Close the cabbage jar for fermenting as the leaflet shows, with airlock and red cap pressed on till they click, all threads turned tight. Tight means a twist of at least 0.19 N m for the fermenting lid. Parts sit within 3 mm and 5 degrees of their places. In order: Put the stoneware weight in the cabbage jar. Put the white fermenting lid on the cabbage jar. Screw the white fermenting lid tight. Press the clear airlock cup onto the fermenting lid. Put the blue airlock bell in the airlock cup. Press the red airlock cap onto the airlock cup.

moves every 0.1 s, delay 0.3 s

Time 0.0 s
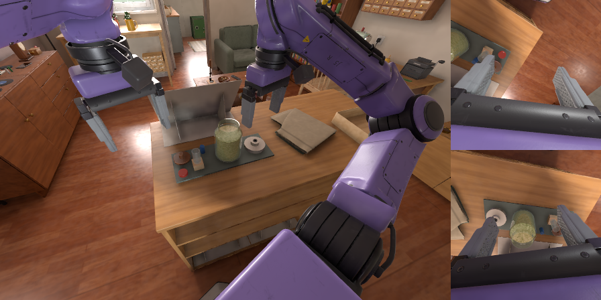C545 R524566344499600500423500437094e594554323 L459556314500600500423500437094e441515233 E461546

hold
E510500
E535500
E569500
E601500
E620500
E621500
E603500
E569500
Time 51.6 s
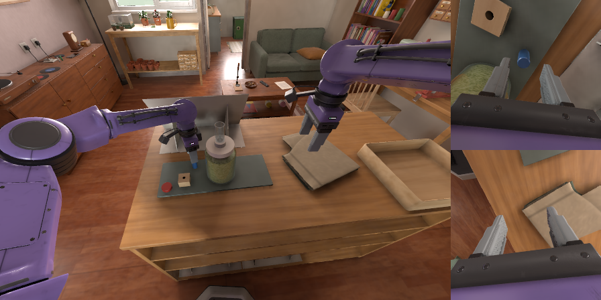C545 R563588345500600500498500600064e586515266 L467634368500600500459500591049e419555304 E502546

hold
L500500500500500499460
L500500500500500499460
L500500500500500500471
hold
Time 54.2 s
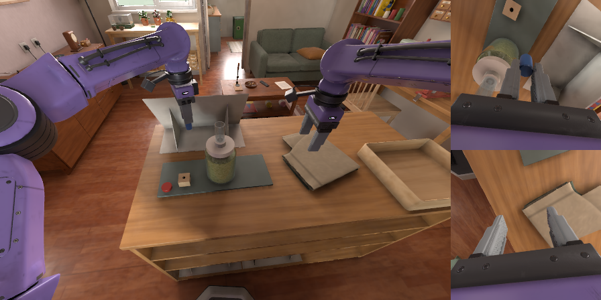C545 R563588345500600500498500600064e586515266 L470583367500600500459500591021e425537296 E502546

L554488484
L548499486
L538503489
L524504493
L512503496500500499500
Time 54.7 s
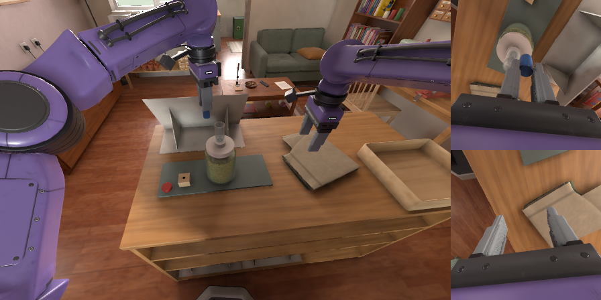C545 R563588345500600500498500600064e585515266 L488570362499600500459500591021e439533295 E502546

hold
hold
hold
hold
L500505500
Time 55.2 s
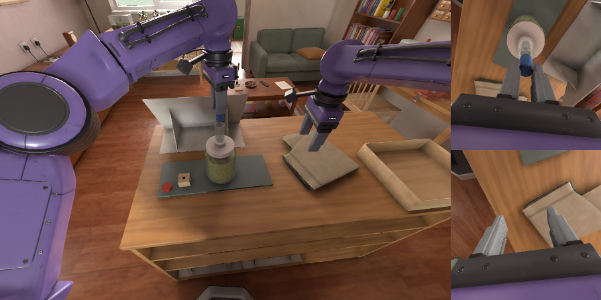C545 R563588345500600500498500600064e586515266 L496571360500600500459500591021e445533295 E502546

L500511500
L500519500
L500525500
L500526500
L500524500
L500518500
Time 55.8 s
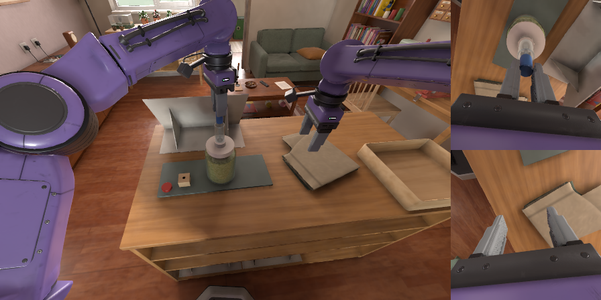C545 R563588345500600500498500600064e586515266 L496573360500600500459500591021e444533295 E502546

L500513499e494505503
hold
hold
hold
hold
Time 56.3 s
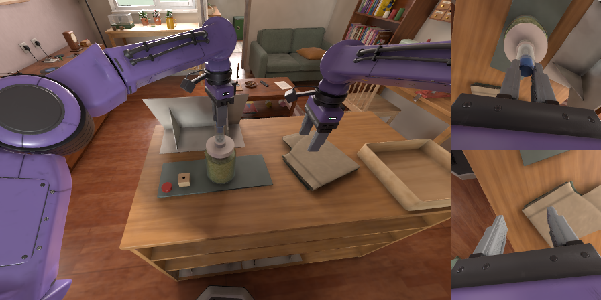C545 R563588345500600500498500600064e586515266 L496582360500600500459500591021e441534296 E502546

L500500500500500500513
hold
hold
hold
L499499500
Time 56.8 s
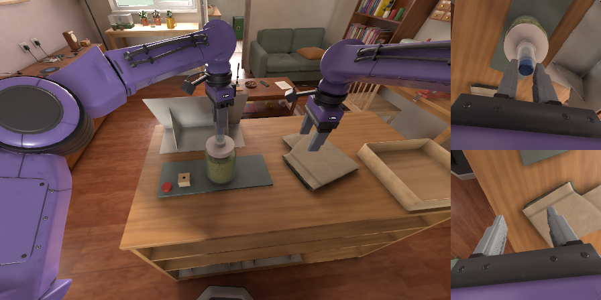C545 R563588345500600500498500600064e586515266 L496583360500600500459500591034e441535297 E502546

L493494498
L484491495
L470499490
L458512485500500500527
L447525482e441498488
L442532480e437503486
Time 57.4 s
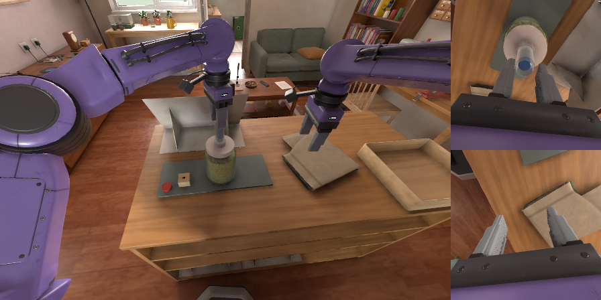C545 R563588345500600500498500600064e585515266 L495582359500600500459500591034e439534296 E502546

L441535480e438509485
L442537479e441512483
L444539480e445516482
L446542480e449519482
L449547482e454523483
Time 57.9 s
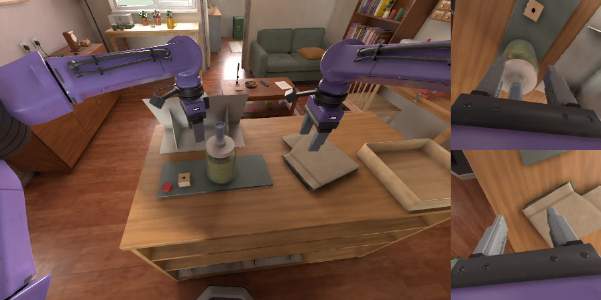C545 R563588345500600500498500600064e586515266 L476590353500600501459500591061e418533291 E502546

L453552484e459525485
L459557486e465528488
L465560488e471528491
L473563490e478528496
L480562493e486526501
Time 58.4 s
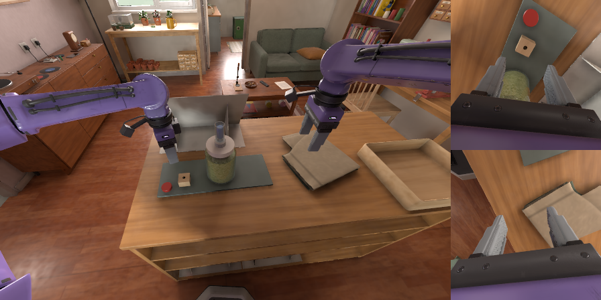C545 R563588345500600500498500600064e586515266 L455607345500600500459500591061e398541284 E502546

L488556495e492523504
L493546497
L497530498
hold
hold
